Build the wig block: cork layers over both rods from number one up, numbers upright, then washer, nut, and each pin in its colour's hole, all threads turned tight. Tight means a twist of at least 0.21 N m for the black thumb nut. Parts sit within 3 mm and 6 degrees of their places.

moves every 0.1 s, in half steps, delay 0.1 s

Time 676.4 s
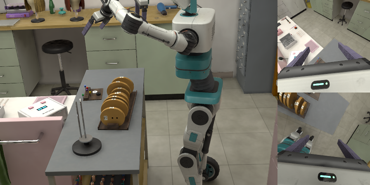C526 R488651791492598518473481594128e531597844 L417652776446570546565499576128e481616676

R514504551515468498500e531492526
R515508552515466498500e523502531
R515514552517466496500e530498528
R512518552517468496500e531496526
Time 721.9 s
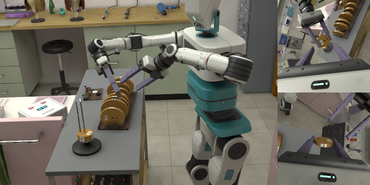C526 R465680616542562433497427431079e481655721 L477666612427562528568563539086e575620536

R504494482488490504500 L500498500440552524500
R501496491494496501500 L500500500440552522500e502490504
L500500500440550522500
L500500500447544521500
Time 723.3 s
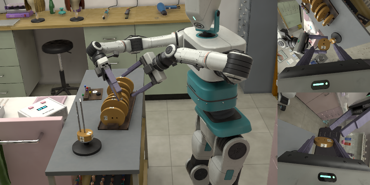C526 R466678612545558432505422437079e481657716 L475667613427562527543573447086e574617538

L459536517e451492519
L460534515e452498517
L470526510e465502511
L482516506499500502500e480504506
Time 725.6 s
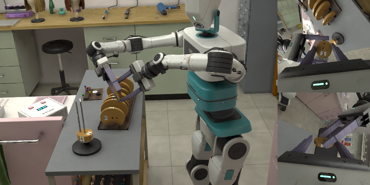C526 R466678612545558432505422437100e481657716 L464677617426562527542573447070e560616543

R478470536e498478518
R468456556502502501500e498470527
R466460563506506499512e498468529
R472476560509510496500
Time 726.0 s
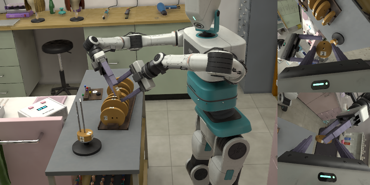C526 R461672620544558432504423437100e481653719 L464677617426562527542573447070e560616543

R483498555516516493500
R493516550522520490500
R498526546523524489500
R500528547525524490500
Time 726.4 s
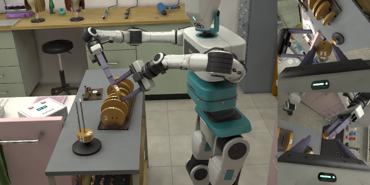C526 R457671632539564434493431428112e481649728 L464677617426562527542573447070e560616543

R500530547525524490500 L491496499501498498500
R500528547524524491500 L479486496502492497500
R500528547525524490500e510488537 L456476492502484492500
R498528548523526489500e508484533 L431468486505474489500
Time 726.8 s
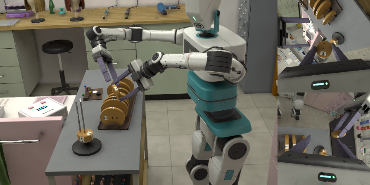C526 R457677642532573440473446420112e482649738 L462676616426563526545573449070e559615544

R498528548523526489500 L417470486506470487500
R500528549525524490500 L415486485505470489500e441478558
R501530548524524491500 L427498486504474493500e449490549
R500528547523526493500 L446502488503482495500e463500534
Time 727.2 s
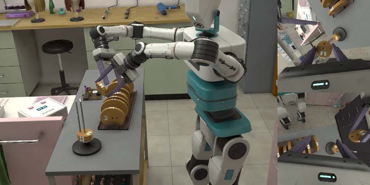C526 R457683653528581449453465419112e484646745 L445670613429569513561570463070e547609555

R501526548523526493500 L469502493514478497500e479502520
R501526548521526492500 L489500498535462496500
R500526547520528494500 L498500499553446495500
R500526547521530496500 L501500498565434493500
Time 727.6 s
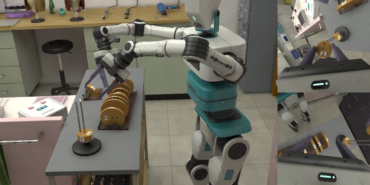C526 R457690664523588458436481426112e486645751 L437671612430571508570571487070e542609560

R500526547518530497500 L500500500571428492500e499502497
R498526548518530497500 L500500500573426491500
R498526548517530499500 L500500500575426492500
R500526547519530500500 L500500500575424492500e501502498
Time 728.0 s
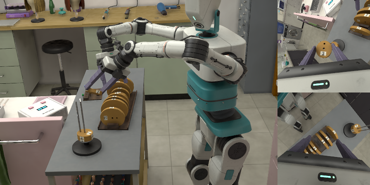C526 R456696675516593467419493441112e489644757 L437671612430571507561554558070e541610559

R500526547518532502500 L500500500569430491500
R500526549518532502500 L500500500561440493500
R498526548516532501500e514492520 L500500500543458496500
R500526547516532501500 L500500500518480497500
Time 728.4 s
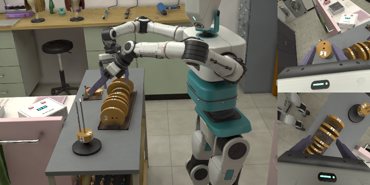C526 R456701685508597477407499463112e492644763 L437671612430571508519509598070e541612558

R500524549518532502500
R500524549518530502500 L500500500500500500500
R500526549518530502500
R501526548518532502500
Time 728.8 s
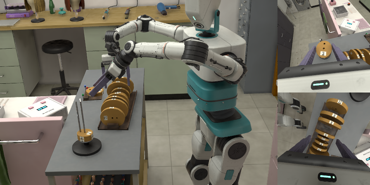C526 R456706695503599487401501484112e495643767 L437671612430571507510500599070e541612558

R501520540513528501500
R501514529510518499500
R501508517507510500500
hold
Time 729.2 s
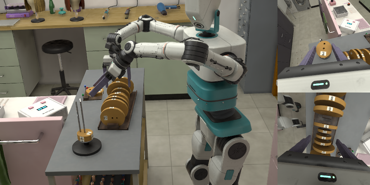C526 R456712705500600498400500507112e496644769 L437671612430571507511500599070e541612558

R500500500
hold
hold
R500504500 L488500500
R500508500 L472500497498500499500
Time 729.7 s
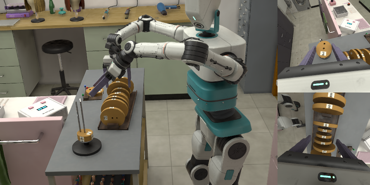C526 R456712706500600500400500509112e496644769 L437671611430571507511500599070e541612558

R498518499 L449500495495500497500
R498530499 L433502494492500498500
R498548499e498508499 L438504495494500499500
R500564500 L454508495496500500500e472512530
